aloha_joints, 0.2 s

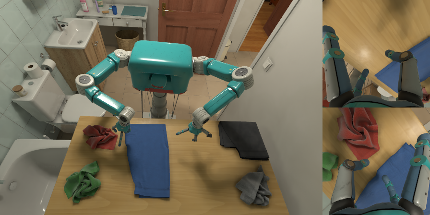R joints 89 46 -86 98 86 -93 -28, 472 -212 953, 5 -31 -95, -13 94 -31, 45, tips 0 -30 123, 96 0 109, 0 29 123, -96 0 108. L joints 112 61 -113 103 -67 65 62, 463 240 1001, 1 0 -100, 99 15 1, 56, tips 0 35 123, 96 0 108, 0 -35 123, -96 0 109. Torso joints 450. Base. Camera 892 47 1881, -57 -2 -82, -9 99 4
[1.959, 1.060, -1.966, 1.805, -1.164, 1.129, 1.077, 0.45, 0.000, 0.035, 0.123, 0.096, 0.000, 0.108, 0.000, -0.035, 0.123, -0.096, 0.000, 0.109, 1.562, 0.811, -1.502, 1.716, 1.504, -1.624, -0.494, 0.36, 0.000, -0.030, 0.123, 0.096, 0.000, 0.109, 0.000, 0.029, 0.123, -0.096, 0.000, 0.108, 0.450, 0.000, 0.000, 0.000]

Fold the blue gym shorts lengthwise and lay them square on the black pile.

[1.952, 1.026, -1.958, 1.780, -1.159, 1.127, 1.086, 0.36, 0.000, 0.030, 0.122, 0.096, 0.000, 0.108, 0.000, -0.027, 0.121, -0.096, 0.000, 0.108, 1.556, 0.808, -1.493, 1.697, 1.502, -1.606, -0.580, 0.38, 0.000, -0.030, 0.123, 0.097, 0.000, 0.108, 0.000, 0.031, 0.123, -0.096, 0.000, 0.109, 0.450, 0.000, 0.000, 0.000]
